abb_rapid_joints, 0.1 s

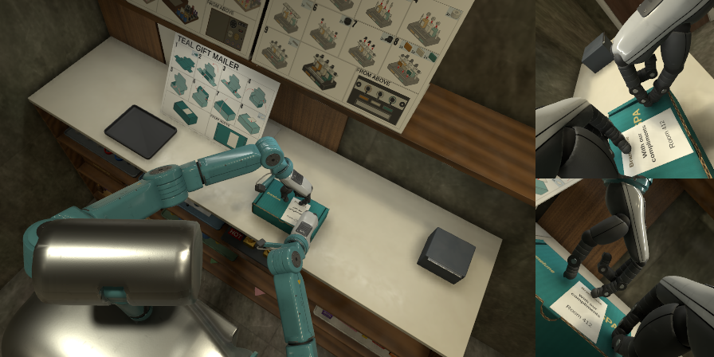R joints 23 14 -40 108 -21 -65 47, 539 -96 875, 43 1 -90, 90 0 43, 0, tips 14 46 122, 18 54 126, 6 45 63. L joints 69 1 -56 49 66 -65 -35, 587 -21 880, -2 6 -100, -35 93 6, 19, tips 15 -23 124, 15 -68 124, 7 -44 74. Torso joints 313. Base. Camera 21 -229 1945, 47 25 -85, 54 -84 5
T_ROB_R: MoveAbsJ [22.8,14.4,-39.8,108.3,-21.0,-64.6,47.5], vmax, fine, tool0;
T_ROB_R: g_MoveTo 0.0;
T_ROB_R: Set_thumb [14.3,45.6,121.6];
T_ROB_R: Set_index [17.9,54.5,125.9];
T_ROB_R: Set_middle [6.2,44.8,63.4];
T_ROB_L: MoveAbsJ [68.7,1.5,-56.1,49.1,66.3,-65.0,-35.5], vmax, fine, tool0;
T_ROB_L: g_MoveTo 18.6;
T_ROB_L: Set_thumb [15.0,-22.5,124.1];
T_ROB_L: Set_index [15.4,-68.4,124.4];
T_ROB_L: Set_middle [6.5,-43.8,74.0];
Set_torso [313.4];
Set_base [0.0,0.0,0.0];

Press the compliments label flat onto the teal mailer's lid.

T_ROB_R: MoveAbsJ [23.1,14.1,-39.8,106.5,-21.2,-63.7,47.8], vmax, fine, tool0;
T_ROB_R: Set_thumb [15.3,48.6,119.8];
T_ROB_R: Set_index [18.7,44.6,122.5];
T_ROB_R: Set_middle [6.2,44.8,62.8];
T_ROB_L: MoveAbsJ [69.6,-0.7,-56.1,43.3,66.8,-64.4,-38.6], vmax, fine, tool0;
T_ROB_L: g_MoveTo 20.7;
T_ROB_L: Set_thumb [15.2,-22.5,124.1];
T_ROB_L: Set_index [15.5,-73.9,125.9];
T_ROB_L: Set_middle [6.5,-43.8,74.2];
Set_torso [312.4];
Set_base [0.1,0.1,0.0];
